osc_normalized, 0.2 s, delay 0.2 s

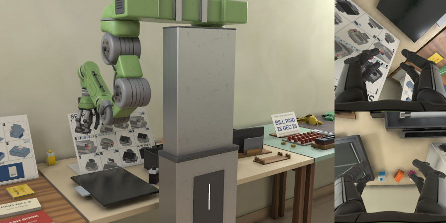R 467 -408 218, 0 0 -100, 0 100 0, 99, tips 19 -58 146, 18 58 146, -18 57 147, -18 -57 146. L 442 184 218, 7 1 -100, -59 81 -3, 48, tips 18 32 146, 18 -32 147, -18 -32 146, -18 32 146. Base. Camera -1062 780 567, 81 -55 -17, -56 -83 0

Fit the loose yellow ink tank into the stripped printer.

[0.000, 0.000, 0.000, 0.000, 0.000, 0.000, -0.57, 0.000, 0.000, 0.000, 0.000, 0.000, 0.000, 0.000, 0.000, 0.000, 0.000, 0.000, 0.000, 0.105, 0.187, 0.062, 0.020, 0.001, -0.136, 0.23, 0.000, 0.000, 0.000, 0.000, 0.000, 0.000, 0.000, 0.000, 0.000, 0.000, 0.000, 0.000, 0.000, 0.000, 0.000]
